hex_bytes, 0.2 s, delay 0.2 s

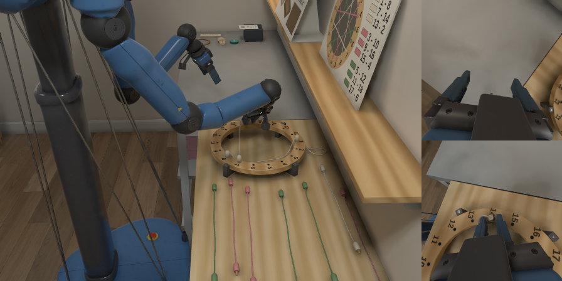R 127 751 1342, -24 79 56, 92 0 40, 23. L -14 675 1588, 40 89 24, 47 3 -88, 94. Base. Camera 1578, -1 53 85, 100 2 0

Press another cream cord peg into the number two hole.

7F38167207388228259E6800800800800800800000800800800
